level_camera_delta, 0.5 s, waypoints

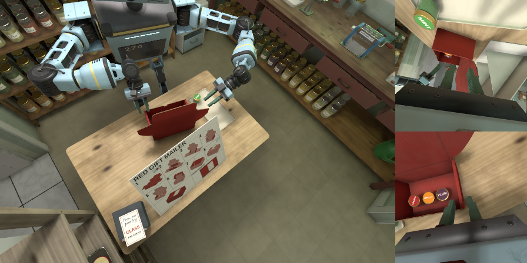R -181 833 473, 19 88 -45, -92 0 -39, 28. L 137 809 525, -72 55 -42, 50 0 -86, 29. Base. Camera 950, 9 91 40, 99 -10 0

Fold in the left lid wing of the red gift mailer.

R504501501499501499500 L508507422482495531490 B500500500
